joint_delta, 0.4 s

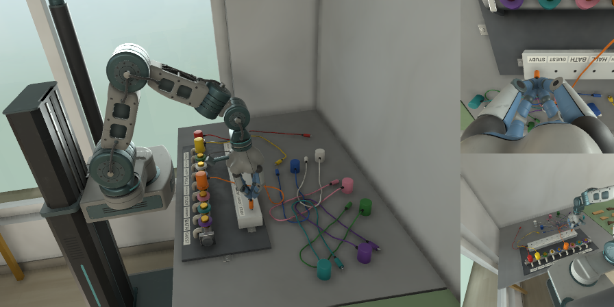R joints 93 -93 14 116 0 44 -43, 414 -171 111, 9 0 -100, 73 68 6, 0, tips 0 -8 160, 11 0 161, 0 11 159, -12 0 160. Torso joints 584. Base. Camera 291 -1046 782, 7 85 -52, 98 -14 -10

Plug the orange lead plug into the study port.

R483517514480500533500500t500512494i484500492m500487493r515500493 B500500500
